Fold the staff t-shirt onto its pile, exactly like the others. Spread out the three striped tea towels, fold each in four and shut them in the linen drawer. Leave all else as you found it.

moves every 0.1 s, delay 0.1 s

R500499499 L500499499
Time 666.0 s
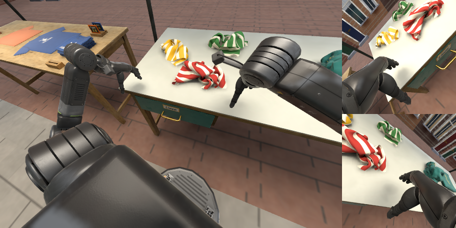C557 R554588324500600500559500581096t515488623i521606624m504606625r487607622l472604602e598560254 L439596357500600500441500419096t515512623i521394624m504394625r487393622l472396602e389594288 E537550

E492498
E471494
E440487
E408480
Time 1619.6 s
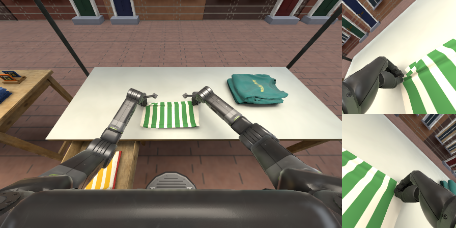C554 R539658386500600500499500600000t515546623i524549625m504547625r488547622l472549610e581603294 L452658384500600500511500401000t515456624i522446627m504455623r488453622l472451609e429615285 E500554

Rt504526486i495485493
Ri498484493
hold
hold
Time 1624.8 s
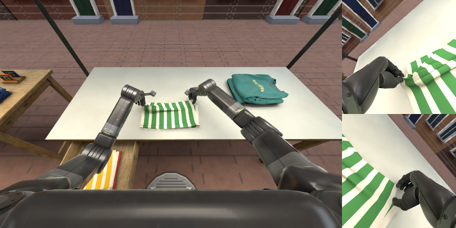C554 R535651388501600497473503596031t514524624i521570625m504570625r487570622l473572610e581597298 L452645374500600500511500401000t515456624i522446627m504455623r488453622l472451609e424617280 E500554

R499509501
R499509502
R499509502
R499508502
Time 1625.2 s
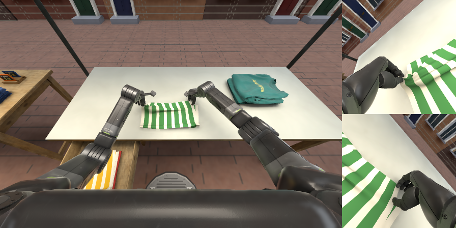C554 R535655389501600497473503596031t514524624i521570625m504570625r487570622l473572610e579598298 L452645374500600500511500401000t515456624i522446627m504455623r488453622l472451609e424617280 E500554

R499507501
R499505501
R500502500
Ri500501500
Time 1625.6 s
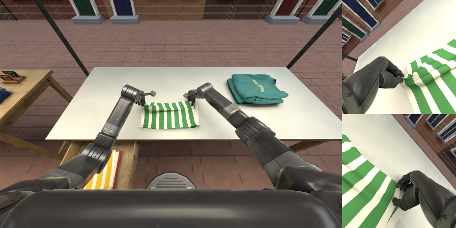C554 R534658390501600497473503596031t514524624i521569625m504570625r487570622l473572610e577598299 L452645374500600500511500401000t515456624i522446627m504455623r488453622l472451609e424617280 E500554

L500499500
Rt501500500
Rt501500501i500502501
Rt501504500i500497500m500495500r500495500l500496500
Ri500496500
Rt500506500i500495500m500495500r500494500l500496500
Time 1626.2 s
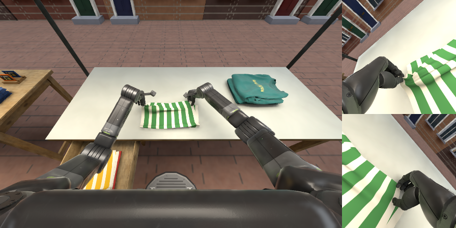C554 R534658390501600497473503596029t515524624i521568625m504567625r487567622l473570610e577598299 L452645374500600500511500401000t515456624i522446627m504455623r488453622l472451609e424617281 E500554

Ri500496500m500495500r500494500l500495500
Rt500505500i500496500m500495500r500494500l500495500
Rt500505500i500495500m500495500r500494500l500494500
Rt500506500i500495500m500495500r500494500l500494500
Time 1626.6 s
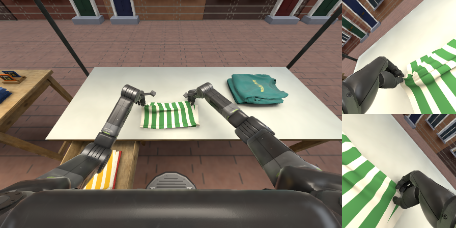C554 R534658390501600497473503596020t515528625i521563625m504562625r487561622l473565610e577598300 L452645374500600500511500401000t515456624i522446627m504455623r488453622l472451609e424617281 E500554

Rt500506500i500495500m500495500r500494500l500494500
Rt501507500i500495500m500495500r500494500l500494499
Rt501507499i500495500m500495500r500494500l500494499
Rt501507499i500495500m500495500r500494500l500494500
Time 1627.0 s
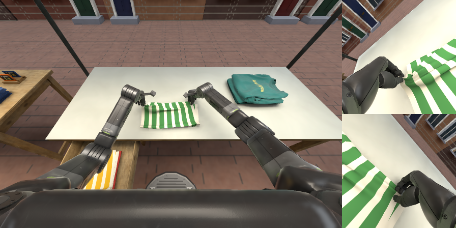C554 R534658391501600497473503596008t515533625i521556626m504555625r487553622l472557609e577598300 L452645375500600500511500401000t515456624i522446627m504455623r488453622l472451609e424617281 E500554

Rt500507500i500494500m500495500
Rt500503500i500494500m500494500r500497499l500495500
Rt500501499i500493498
Rt501517495i499490497m501494498
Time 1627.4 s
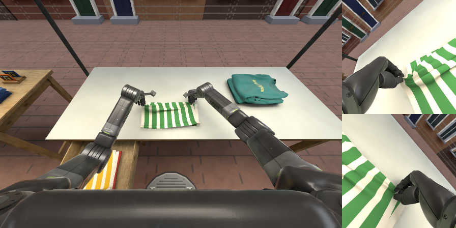C554 R534657391501600497473503596002t515535626i521553626m504551627r487548622l472551609e577598300 L452645375500600500511500401000t515456624i522446627m504455623r488453622l472451609e424617281 E500554

Rt503529489i498485494m501493495
Rt504537483i498481491m501491494
hold
hold
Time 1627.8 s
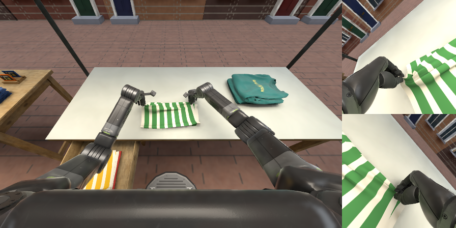C554 R534658391501600497473503596000t514537625i520551626m503550626r487547621l472549609e577598300 L452645374500600500511500401000t515456624i522446627m504455623r488453622l472451609e424617281 E500554

hold
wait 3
R502499495500501499500
R502496492500503500500
R502491490500504500500
